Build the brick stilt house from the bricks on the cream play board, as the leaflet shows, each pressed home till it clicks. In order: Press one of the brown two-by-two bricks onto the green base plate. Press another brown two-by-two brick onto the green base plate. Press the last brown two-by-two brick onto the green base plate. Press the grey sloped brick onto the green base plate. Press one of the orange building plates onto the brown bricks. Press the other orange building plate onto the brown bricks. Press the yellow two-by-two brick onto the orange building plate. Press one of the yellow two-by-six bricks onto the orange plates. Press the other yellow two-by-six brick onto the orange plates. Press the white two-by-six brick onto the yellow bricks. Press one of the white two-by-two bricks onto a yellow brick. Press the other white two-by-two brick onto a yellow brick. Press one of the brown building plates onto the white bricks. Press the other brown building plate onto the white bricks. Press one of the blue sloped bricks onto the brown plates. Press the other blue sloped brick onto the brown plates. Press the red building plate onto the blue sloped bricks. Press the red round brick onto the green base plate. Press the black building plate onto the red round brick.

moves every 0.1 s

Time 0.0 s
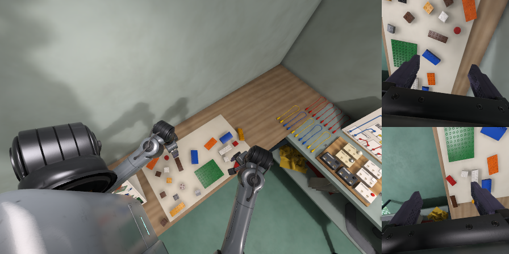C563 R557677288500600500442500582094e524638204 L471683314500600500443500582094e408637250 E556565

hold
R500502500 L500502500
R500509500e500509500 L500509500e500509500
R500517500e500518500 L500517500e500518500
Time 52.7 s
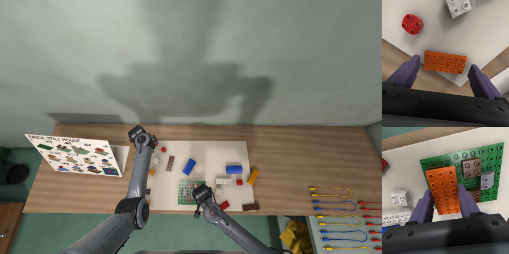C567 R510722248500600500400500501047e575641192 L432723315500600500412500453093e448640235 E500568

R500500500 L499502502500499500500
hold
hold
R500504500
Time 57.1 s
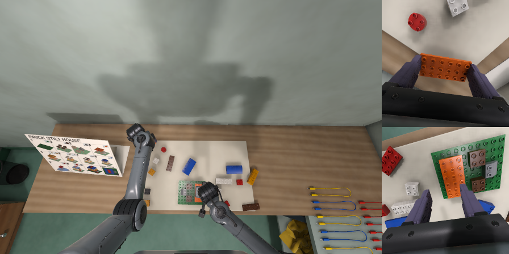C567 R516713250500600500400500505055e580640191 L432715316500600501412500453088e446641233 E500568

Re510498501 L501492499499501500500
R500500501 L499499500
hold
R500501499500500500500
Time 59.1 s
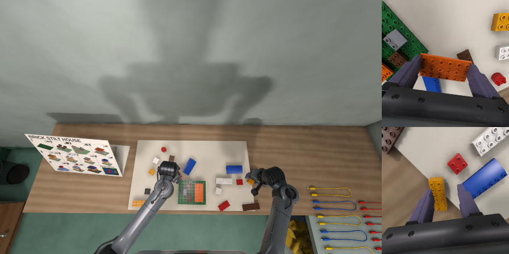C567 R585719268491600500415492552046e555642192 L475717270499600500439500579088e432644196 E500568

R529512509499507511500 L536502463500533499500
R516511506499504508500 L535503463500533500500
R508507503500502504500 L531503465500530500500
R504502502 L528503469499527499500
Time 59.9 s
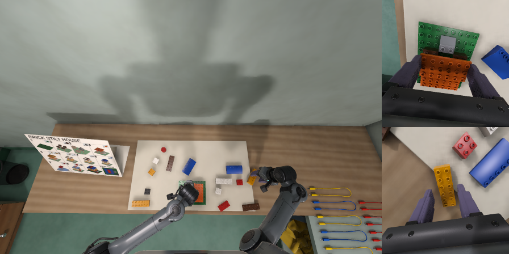C567 R592723270481598501419484556046e554645208 L496720249500600500501500600088e424643198 E500568

L500503500
hold
hold
L500504500
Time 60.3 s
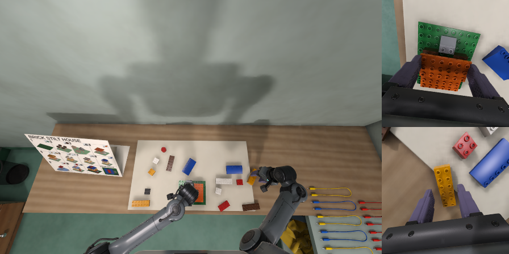C567 R592723270481598501419484556046e554645208 L496720249500600500501500600088e425643198 E500568

L500509499
L500508499
L499505500
L500504501
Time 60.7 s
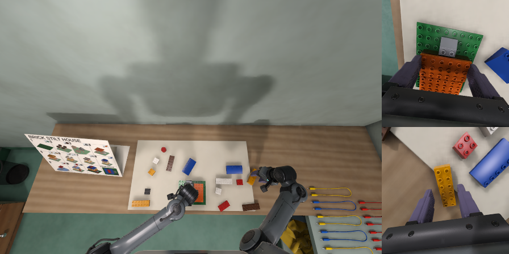C567 R592723270481598501419484556046e554645208 L495723248500600500501500600088e426643197 E500568

L500504500
L500506500
L500509500
L500512500
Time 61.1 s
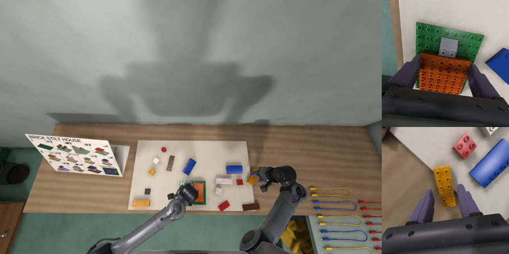C567 R592723270481598501419484556046e554645208 L496725248500600500501500600089e426643197 E500568

L500512500
L500511500
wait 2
L500506500
L500502500500500500510
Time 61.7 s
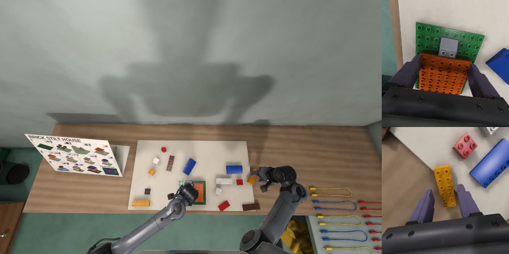C567 R592723270481598501419484556046e554645208 L496724248500600500501500600089e426643197 E500568

L500501500
hold
hold
hold
hold
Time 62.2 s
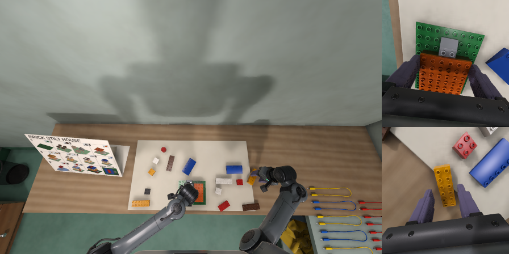C567 R592722271481598501419484556046e554645208 L496724248500600500501500600094e426643197 E500568

L498490501
L494479503500502500500
L480476510500506500500
L464481518500511500460
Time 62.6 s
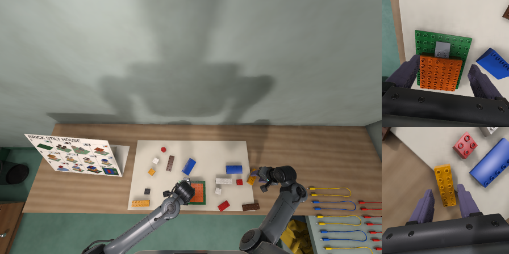C567 R592722270481598501419484556046e554645208 L492717251500600500505500600094e422643196 E500568

L453489523500514500460
L449496525500516500460
L447502526500516500500
L447505527500516500500
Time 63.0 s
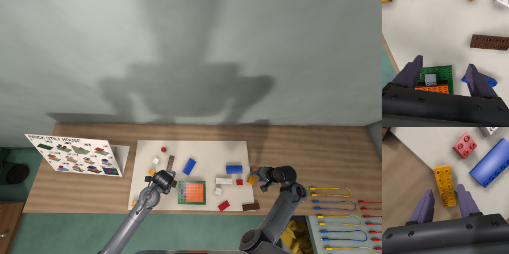C567 R592722270481598501419484556046e554645208 L469715261501600500529500596083e423640186 E500568

L447508527500516501462
L448511526501515501500e515503503
L453512524501513500500
L461513519500512500500
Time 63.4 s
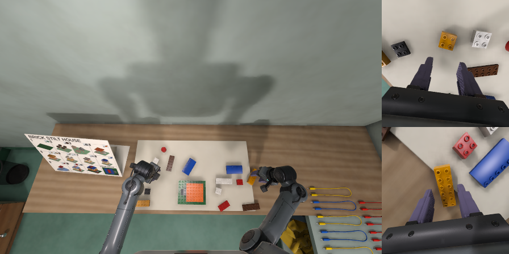C567 R592722270481598501419484556046e554645208 L445720273501600500552500585045e430641186 E500568

L473512514500508501500
L484511509501504501500
L492507503
L498502501500501500500
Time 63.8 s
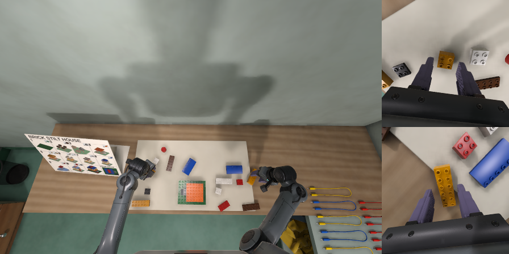C567 R592722270481598501419484556046e554645208 L438724276500600500557500582045e430642191 E500568

hold
hold
L500508500
L499516500
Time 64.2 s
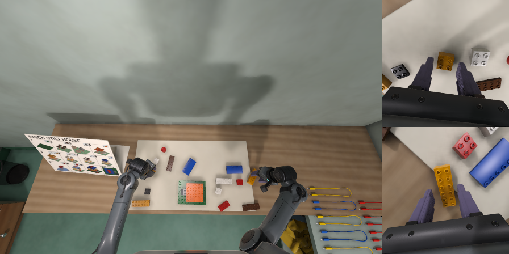C567 R592722270481598501419484556046e554645208 L439725276500600500558500582045e429643191 E500568

L499516500
L500511500500499500460
L500506500500500500460
L501503501501500500460
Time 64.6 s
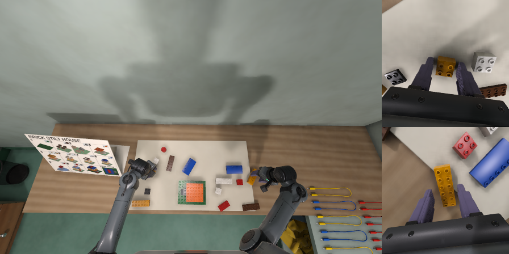C567 R592722271481598501419484556046e554645208 L438730276500600500557500582045e427643193 E500568

L500501500
L500500499500500500460
L500500500500500500469
hold
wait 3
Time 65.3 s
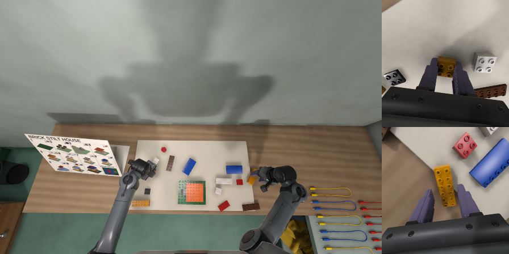C567 R592722270481598501419484556046e554645208 L438731276500600500557500582030e427643193 E500568

L500489500
L500476500
L504464499500499500500
L510457496500498500500
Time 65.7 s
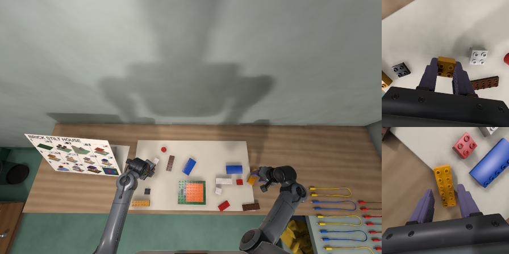C567 R592722271481598501419484556046e554645208 L439723276500600501557499582030e430642190 E500568

L525460490500494500500
L540469484499490500500
L550482480499488500500
L554493479500488500500
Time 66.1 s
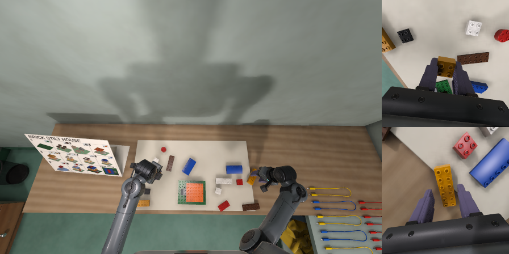C567 R592722270481598501419484556046e554645208 L455707270500600501545499589030e430641184 E500568

L555501478499487500500
L556505478499487499500
L557508478500487499500
L555511478500487499500
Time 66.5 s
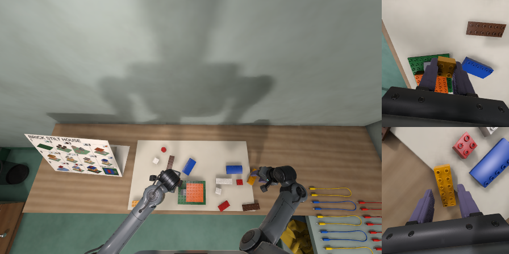C567 R592722271481598501419484556046e554645208 L476708262500600500529500596030e421642192 E500568

L553513478499487500500
L553514479499488499500
L548514481500489499500
L541513484500490500500
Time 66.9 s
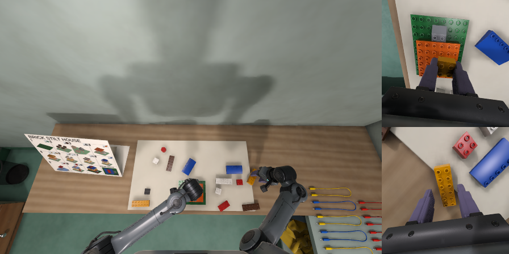C567 R592722270481598501419484556046e554645208 L502715252500600500508500600030e427644203 E500568

L529510489500493500500
L519507493500496499500
L508506496
L502505499
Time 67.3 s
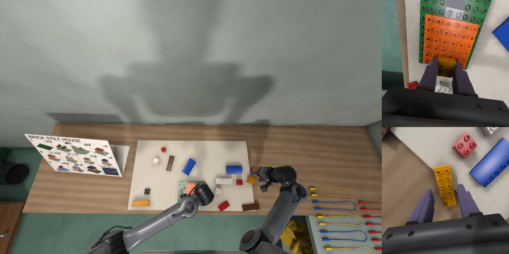C567 R592722270481598501419484556046e554645208 L511718248500600500501500600030e433645206 E500568

hold
hold
hold
L499505499
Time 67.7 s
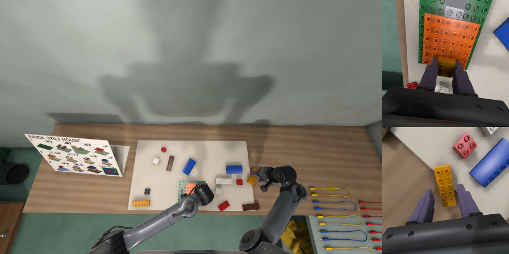C567 R592722270481598501419484556046e554645208 L512719248500600500501500600030e434645206 E500568

L499509500
L500508500e504500497
L500506500e504500497
L500509499
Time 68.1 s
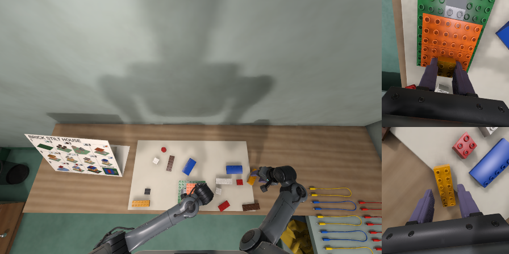C567 R592722271481598501419484556046e554645208 L511722249500600500501500600030e435645206 E500568

L500513499
L500513499
hold
hold
R498510501 L500505500
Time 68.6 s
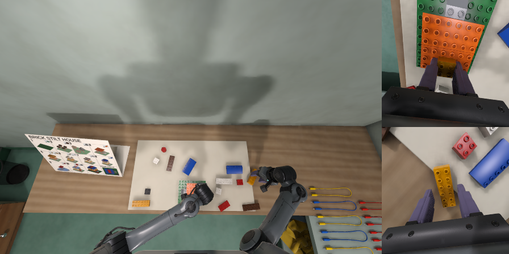C567 R592723270481598501419484556046e554645208 L512723248500600500501500600030e436645206 E500568

R496520501500500501500 L500502500
R497518500
R498511500500500500460 L500501500500500500510
R499506500500500500460 L500501500500500500508
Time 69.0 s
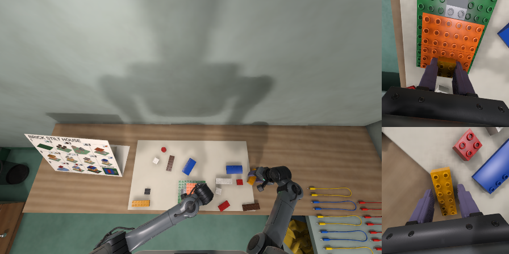C567 R590729271480598500419483556046e560645205 L511723248500600500501500600030e435645206 E500568

R500503500500500500460
hold
hold
R499500500500500500468
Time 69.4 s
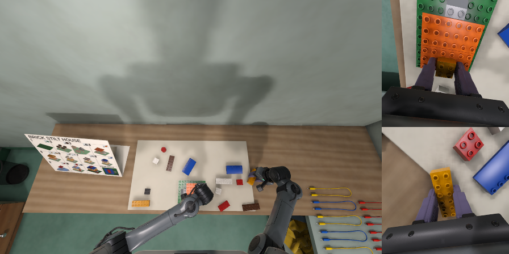C567 R590731271480598500419483556031e560645205 L511723248500600500501500600038e435645206 E500568

hold
hold
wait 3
R502489499500500495500 L500488500
R503476500500500490500 L498475500
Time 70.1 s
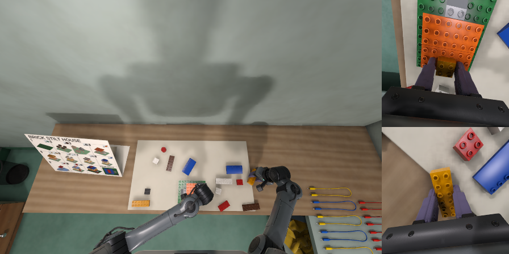C567 R590730271481598500419484556030e559644203 L511723248500600500501500600038e435645206 E500568

R501464500500500487500 L488464498
R497458499499501487500 L475459496500499500507
R476468496499508492500 L459467493
R455482494500515497500 L445479491
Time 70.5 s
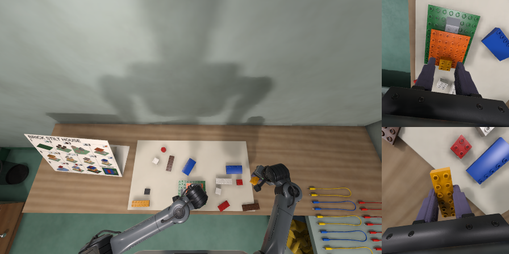C567 R589714270499600500419499558030e556642191 L504707247501600500500500600038e422643202 E500568

R443492491500517500500 L437490488500499501500
R443495491500518500500 L436498488
R444497493500519500500 L437504490
R444498492500518501500 L438508490500499500500
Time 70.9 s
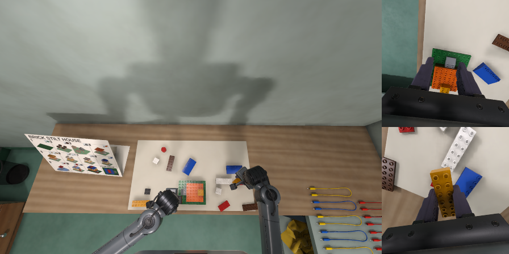C567 R562710266501600500440501580030e562638179 L474703242500600500499500600045e406634183 E500568

R442499492501518501500 L438513490
R442499491500518500500 L438516490
R444500492500518500500 L439520491501499501500e549479448
R443501492500518501500 L440524491e556487466
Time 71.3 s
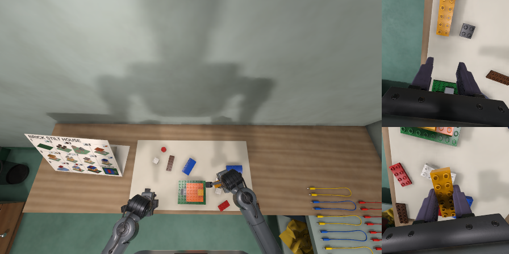C567 R540710262501600500462501592030e575638182 L450709237501600500498500600045e420623156 E500568

R443502492500518501500 L447527490500499501500e543497486
R443503492500517501500 L458527491e524503500
R448504493500516500500 L473523495
R456505493500513500500 L487518498
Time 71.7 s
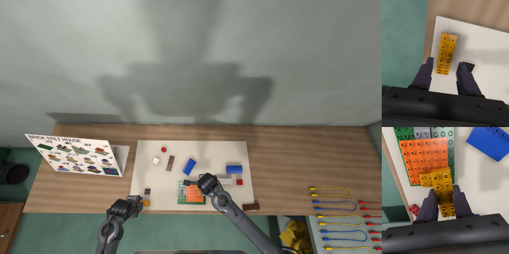C567 R512711258501600500491500600030e576642196 L428721233500600500497500600045e433624154 E500568

R470507495500509501500 L496510499
R482507497500506501500 L499503500
R492506499
R497504500
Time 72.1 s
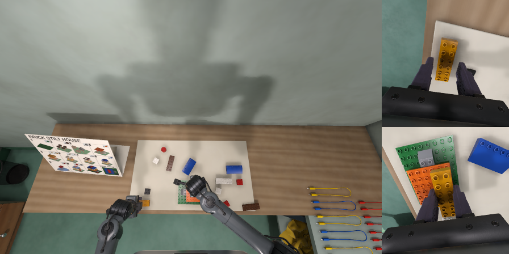C567 R503714256500600500501500600030e572643201 L427724233500600500497500600045e432625155 E500568

R500502500
hold
hold
hold
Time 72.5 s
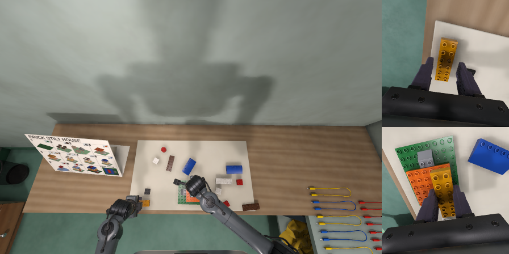C567 R503715256500600500501500600030e572643200 L427724233500600500497500600045e432625155 E500568

R500505501
R500509502
R500510502
R500510501
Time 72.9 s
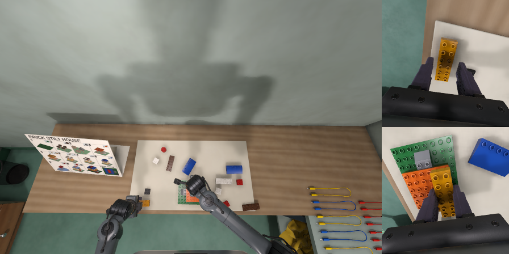C567 R503718257500600500501500600030e571644200 L427724233500600500497500600045e432625155 E500568

R500509499
R499508499
R500507500
R500505501e502500503
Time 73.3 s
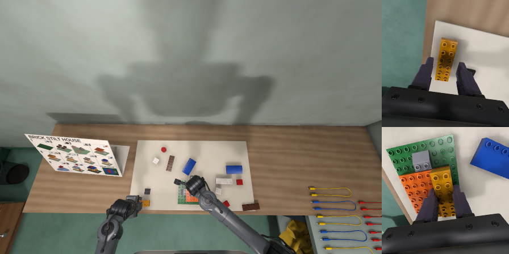C567 R503722257500600500501500600030e569644200 L427724233500600500497500600045e432625155 E500568

R500506500e502500503
R500509500 L500500500
R500512500
R500515500
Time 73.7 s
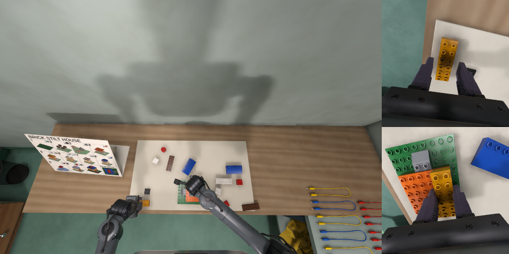C567 R503723257500600500500500600031e570644201 L427724233500600500497500600045e432625155 E500568

hold
hold
hold
R500505500 L499508500
R500502500 L499516501
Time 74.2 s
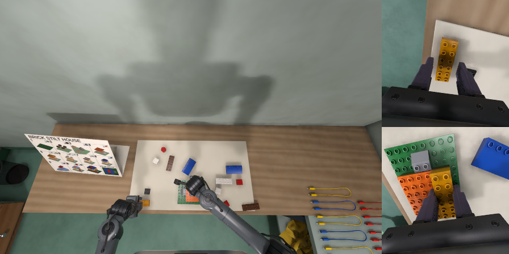C567 R503723257500600500500500600030e570644201 L427726233500600500497500600045e431625155 E500568

R500501500 L499515501
R500501500500500500510 L499510500500500500460
R500501500500500500508 L500506500500500500460
L500503500500500500460
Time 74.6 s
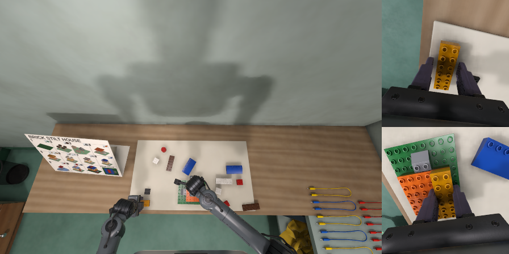C567 R503723257500600500501500600030e570644201 L427731233500600500497500600045e430627157 E500568

L500501500
hold
L500500500500500500469
hold
hold
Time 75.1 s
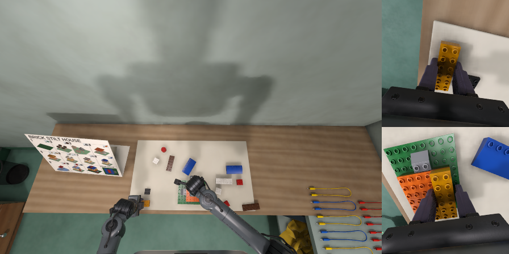C567 R503723257500600500501500600038e570644201 L427731233500600500497500600030e430627158 E500568

hold
R500489500 L500489500
R501476501 L501476500
R506465501 L503465500e513490487
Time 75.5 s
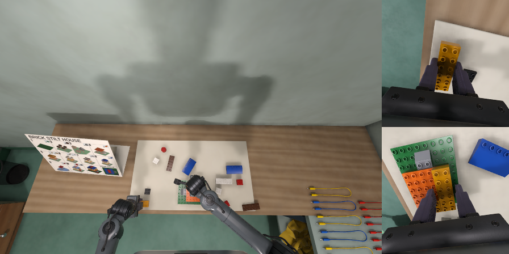C567 R503716257500600500501500600038e571644201 L427724233500600500497500600030e431625155 E500568

R514459501500500500507 L508457501e516489485
R532469504 L525459503500500500500e497489487
R549485506 L540467505
R556499507500501499500 L552478506
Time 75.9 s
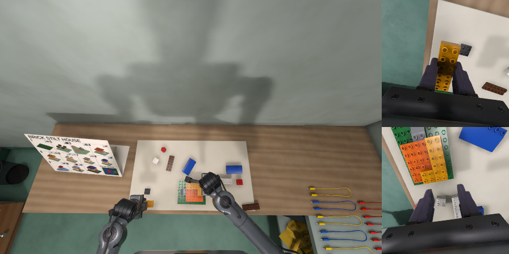C567 R516705259499600500501500600045e578641193 L437708235500600501497499600030e427620151 E500568

R556509508 L557489505500501499500
R556516509 L557496505
R556520507 L559501504499501499500
R550522505 L559505504
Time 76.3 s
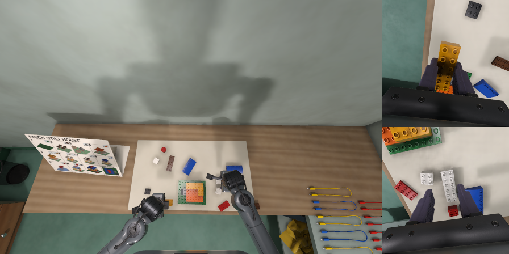C567 R544712263500600500502500600045e572638179 L465706237500600500498500600030e402628173 E500568

R540522504 L559508506500501500500
R527519504 L559510507
R515514503 L558511507500501499500
R507507501 L554511505
